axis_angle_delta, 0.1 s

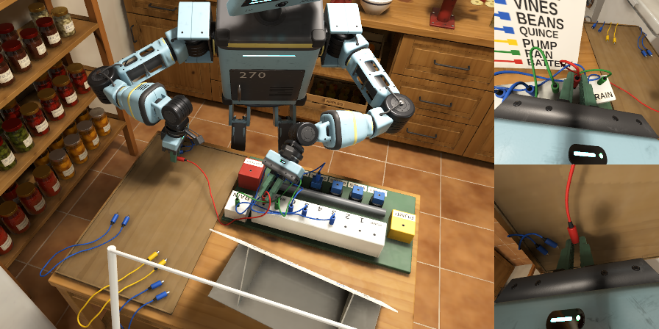R 383 -310 61, -4 -16 -99, 96 -26 1, 12. L 599 -16 126, 65 -52 -55, -62 -78 0, 12. Base. Camera 1311 -75 1023, -68 0 -73, 0 100 1

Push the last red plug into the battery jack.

right position: 0.0 0.0 0.4; rotation: -0.10 0.98 -0.17 0.2; gripper: 0.0
left position: -0.1 0.0 -0.8; rotation: -0.56 -0.82 0.11 0.7; gripper: 0.0
base: 0.0 0.0 0.0
